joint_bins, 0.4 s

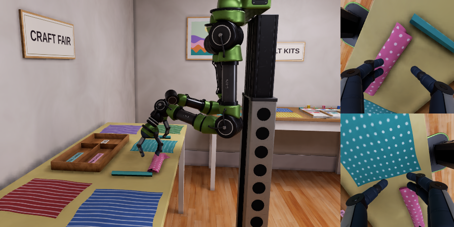R joints -17 -17 124 -21 -72 -148, 401 -160 901, 0 1 -100, -97 26 0, 40, tips 0 -29 146, 12 28 147, -12 28 147. L joints -27 -10 114 -31 -79 -128, 422 107 875, 0 0 -100, 90 43 0, 58, tips 0 38 145, 12 -37 146, -12 -37 146. Torso joints 689. Base. Camera 232 1443 1326, 7 -98 -18, -100 -7 1

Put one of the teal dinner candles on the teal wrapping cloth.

128 128 128 128 128 128 81 128 128 128 128 128 128 128 128 128 142 140 118 114 104 159 116 128 128 128 128 128 128 128 128 128 128 128 128 128
